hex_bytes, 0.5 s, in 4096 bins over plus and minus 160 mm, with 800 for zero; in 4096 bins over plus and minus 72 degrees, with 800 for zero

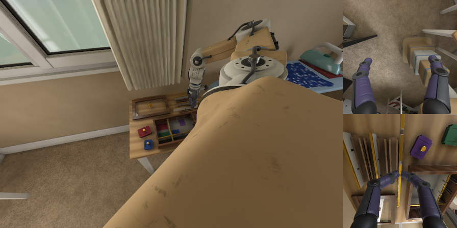R 132 577 497, 1 100 -6, 22 -6 -97, 0, tips 0 -8 145, 0 8 146. L -420 335 -155, 0 100 0, 53 0 85, 126, tips 0 75 146, 0 -74 147. Base. Head -58 54. Camera 655, 0 81 59, 100 0 0

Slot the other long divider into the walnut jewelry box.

499AFA6007FF8127F4FFF800800800800800800800800800800800800000800800800800800800800800800800800
